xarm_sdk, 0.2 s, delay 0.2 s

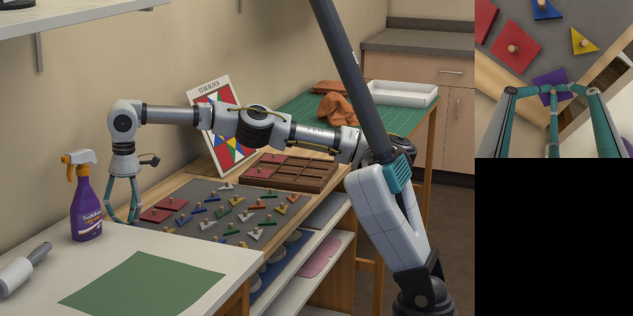R 774 161 789, 0 0 -100, -16 99 0, 7, tips 0 -10 198, 7 4 198, -9 5 198. Base. Camera -256 1702 1590, 40 -86 -32, -91 -42 0
arm.set_servo_cartesian([773.8, 161.0, 788.9, 179.9, -0.2, -170.9])
arm.set_gripper_position(32)
arm.move_thumb(0.0, -10.5, 198.0)
arm.move_index(7.4, 4.0, 197.8)
arm.move_middle(-8.7, 5.3, 198.0)
base.move(0.0, 0.0, 0.0)

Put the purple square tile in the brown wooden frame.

arm.set_servo_cartesian([773.2, 158.7, 809.1, 179.9, -0.2, -170.9])
arm.set_gripper_position(0)
arm.move_thumb(0.0, 1.4, 194.1)
arm.move_index(-7.1, -4.4, 191.8)
arm.move_middle(5.9, -3.9, 191.6)
base.move(-0.1, 0.1, 0.0)
